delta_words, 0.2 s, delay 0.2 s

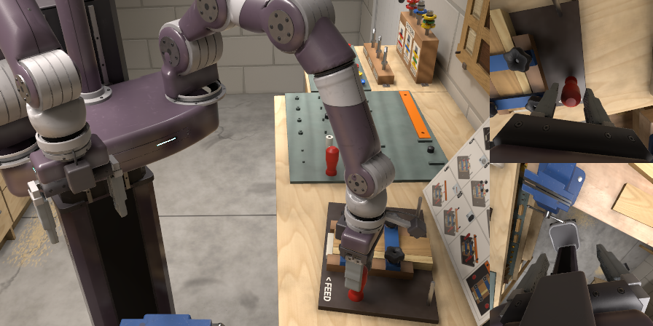R -257 468 590, 0 100 0, -84 0 -55, 94. L 182 695 683, 0 100 0, -50 0 -86, 49. Base. Camera 1630, -2 54 84, 100 4 0

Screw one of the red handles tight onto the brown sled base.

R away 1 tipaway 0 L up 2 away 1 ccw 20 B500500500
